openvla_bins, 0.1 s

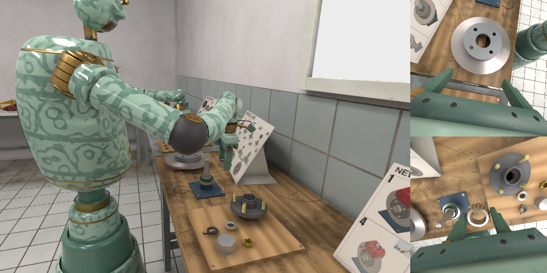R 69 95 851, -4 94 33, 26 33 -91, 51. L -129 -31 1358, 13 97 -20, -96 7 -28, 110. Base. Camera 479, 2 -96 -27

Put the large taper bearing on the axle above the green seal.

119 124 144 128 128 128 109 128 128 128 128 128 128 255 128 128 128
